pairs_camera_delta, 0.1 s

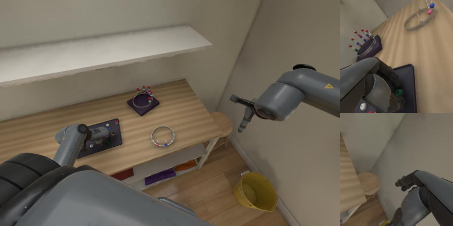R 306 25 526, 0 63 78, 61 -62 50, 96, tips 17 -13 122, 29 106 123, 6 107 125, -18 107 121. L -358 166 760, -1 62 78, -66 58 -47, 22, tips 16 -27 123, 25 -66 125, 6 -66 125, -13 -40 66. Camera 1500, 0 -63 -78

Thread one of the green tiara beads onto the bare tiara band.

R: position x=+0 y=+0 z=+0 | L: position x=+1 y=+3 z=+3 grip=+1 thumb thumb_x=+0 thumb_y=+0 thumb_z=+0 index index_x=+0 index_y=-1 index_z=+0 middle middle_x=+0 middle_y=+0 middle_z=+0 ring ring_x=+0 ring_y=+0 ring_z=+0
